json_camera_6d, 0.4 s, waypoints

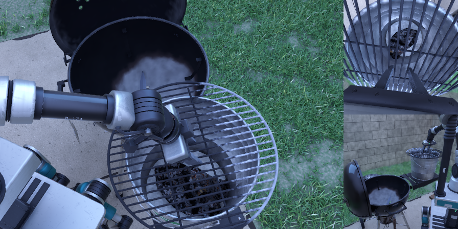R 56 98 883, 39 37 84, -24 -85 48, 52. Camera 1858, 1 -50 -87
{"arm": {"position": [0.056, 0.098, 0.883], "rotation": [-0.890, 0.386, 0.243, -0.235, -0.845, 0.480], "gripper": 0.052}}

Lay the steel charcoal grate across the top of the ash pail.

{"arm": {"position": [0.055, 0.100, 0.884], "rotation": [-0.893, 0.383, 0.237, -0.236, -0.845, 0.479], "gripper": 0.048}}
